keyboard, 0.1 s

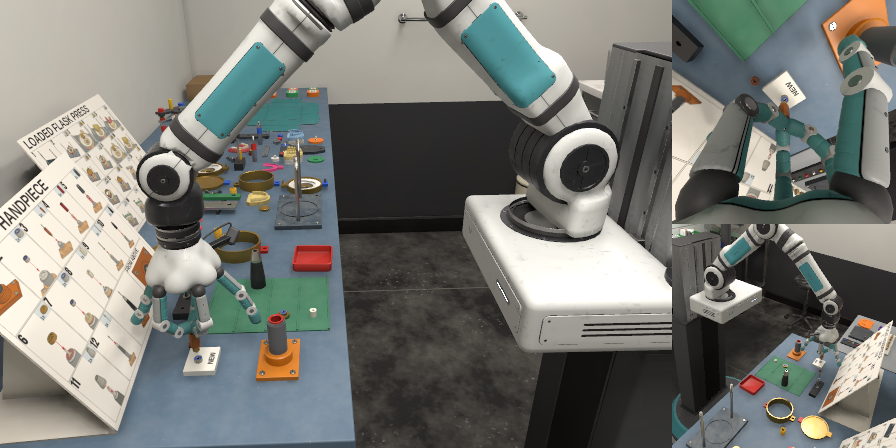R -222 489 644, 0 100 -3, 2 -3 -100, 0, tips 0 -6 131, 89 -29 145, 5 6 133, -6 6 132, -95 -31 143. Base. Camera 558, -1 44 90, 100 1 0

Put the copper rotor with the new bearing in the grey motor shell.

-
